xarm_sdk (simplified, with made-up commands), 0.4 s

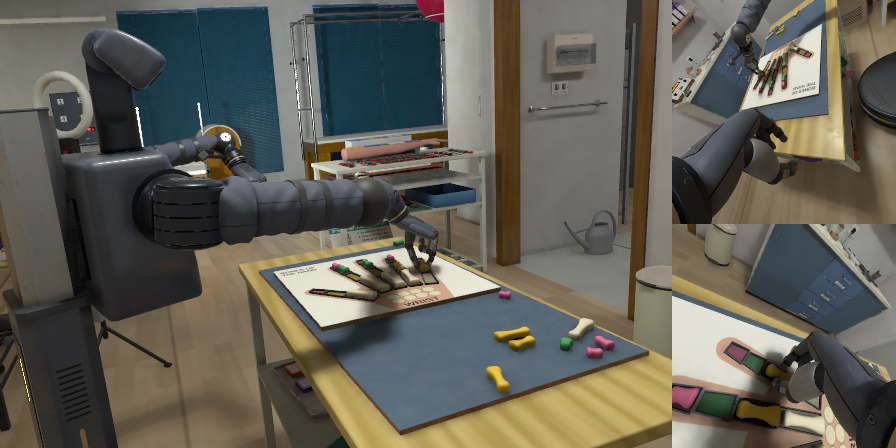R 713 -96 41, 0 0 -100, 78 -62 0, 5, tips 15 32 124, 16 60 125, 6 45 63, -10 43 56, -22 42 50. L 520 410 162, 0 0 -100, -24 97 0, 20, tips 15 -23 125, 15 -71 126, 7 -44 74, -10 -41 66, -21 -39 60. Base. Camera -249 -1002 463, 59 77 -23, 78 -62 -8
right.set_servo_cartesian([713.4, -95.8, 40.5, 180.0, 0.0, 51.5])
right.set_gripper_position(45)
right.move_thumb(15.3, 32.3, 124.4)
right.move_index(16.0, 59.6, 125.4)
right.move_middle(6.4, 45.2, 62.5)
right.move_ring(-10.0, 43.4, 55.7)
right.move_little(-21.9, 41.7, 50.5)
left.set_servo_cartesian([519.9, 410.2, 162.0, 179.9, 0.1, -165.9])
left.set_gripper_position(175)
left.move_thumb(14.7, -22.5, 124.5)
left.move_index(15.1, -71.0, 126.0)
left.move_middle(6.7, -43.6, 73.5)
left.move_ring(-9.9, -40.5, 66.0)
left.move_little(-21.1, -38.8, 59.8)
base.move(0.0, 0.0, 0.0)

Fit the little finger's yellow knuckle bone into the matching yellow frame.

right.set_servo_cartesian([713.7, -95.9, 51.7, 180.0, 0.0, 51.5])
right.set_gripper_position(151)
right.move_thumb(15.2, 23.6, 124.4)
right.move_index(15.0, 69.9, 125.3)
right.move_middle(6.4, 43.7, 65.5)
right.move_ring(-10.0, 40.9, 58.6)
right.move_little(-21.4, 40.2, 53.5)
left.set_servo_cartesian([520.0, 410.0, 162.1, 179.9, 0.1, -165.9])
left.set_gripper_position(174)
left.move_thumb(14.9, -22.2, 124.5)
left.move_index(14.3, -71.5, 125.8)
left.move_middle(6.6, -43.2, 73.3)
left.move_ring(-9.9, -40.2, 65.5)
left.move_little(-20.9, -38.7, 59.7)
